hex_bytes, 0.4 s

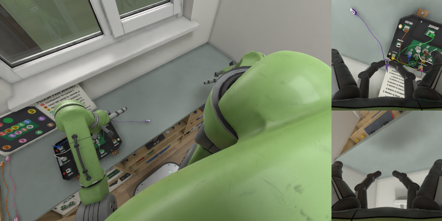R 321 582 539, -7 87 49, -99 0 -14, 126, tips 18 -98 131, 18 104 128, -18 21 146, -18 -22 147. L -272 580 254, -2 95 32, -64 24 -73, 126, tips 18 98 131, 18 -104 128, -18 -11 146, -18 13 146. Base. Camera 729, 0 87 49, 100 0 0

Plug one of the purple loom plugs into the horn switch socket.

8008008008008008000008008008008008008008008008008008008007F894B8FC6A358BAFD000800800800800800800800800800800800800800800800
